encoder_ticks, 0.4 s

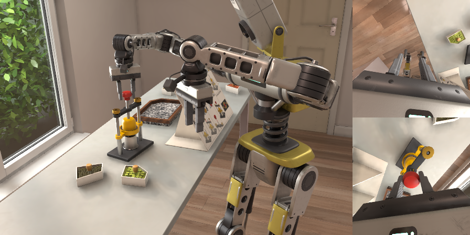R joints 125 74 -112 102 -78 99 134, 398 -387 1121, 1 0 -100, 96 -28 1, 39. L joints 116 29 -93 85 -68 101 -128, 458 120 1198, 0 0 -100, -10 -99 0, 43. Torso joints 470. Base. Camera 1037 877 1633, -52 -76 -40, -82 58 -3
3471,2885,777,3208,1157,3179,3573,39,3367,2374,993,3012,1276,3202,590,43,470,0,0,2048

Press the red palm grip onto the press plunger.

3454,2889,767,3210,1150,3159,3569,29,3367,2368,992,3002,1276,3204,586,43,468,0,0,2048
